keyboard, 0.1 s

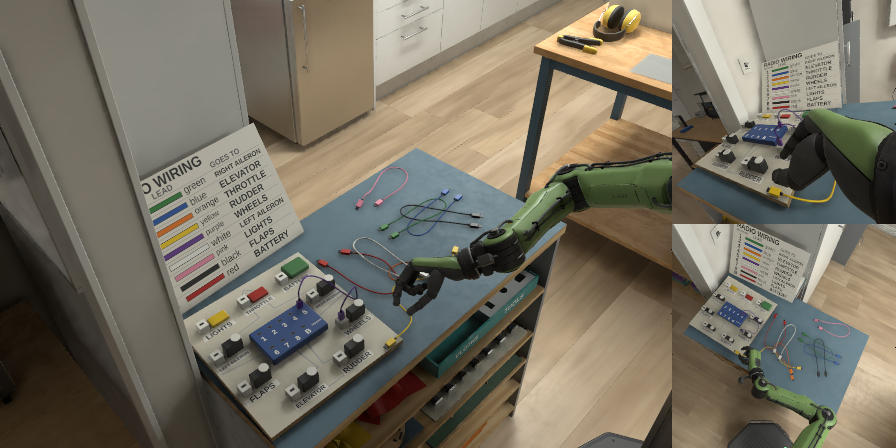R 98 956 843, -56 64 -52, -75 -13 65, 8, tips 15 30 125, 15 63 125, 7 44 75, -10 40 66. Base. Camera 1941, -3 66 75, 100 4 0

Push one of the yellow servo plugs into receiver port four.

> f11 w1
